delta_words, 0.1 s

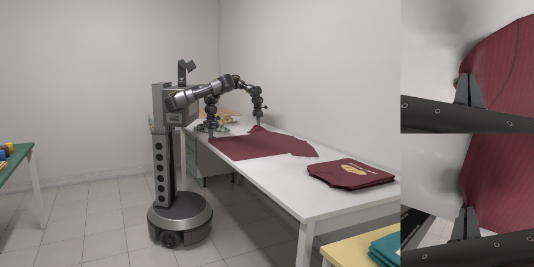R 77 565 1942, 0 100 0, 83 0 -56, 2. L 498 536 2210, 11 99 4, 17 2 -98, 2. Base. Camera 1440, 0 27 96, 100 1 0

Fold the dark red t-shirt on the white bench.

R right 2 up 12 near 5 cw 5 close 1 L right 4 up 26 near 13 ccw 2 tipright 2 close 1 B500500500
